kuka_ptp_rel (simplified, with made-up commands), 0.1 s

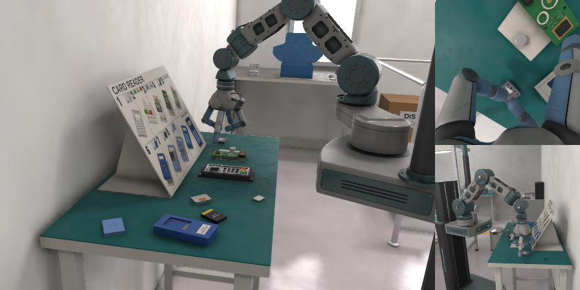R joints 53 -60 38 96 0 46 -13, 575 -86 34, 0 0 -100, 95 33 0, 8, tips 0 -13 128, 124 0 138, 0 14 128, -124 0 138. Torso joints 572. Base. Camera -94 1029 429, 50 -81 -32, -84 -54 3

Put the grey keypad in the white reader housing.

GRIP(0.0)
SET_thumb({thumb_x 0.0, thumb_y 1.5, thumb_z 0.0})
SET_middle({middle_x 0.0, middle_y -1.4, middle_z 0.0})
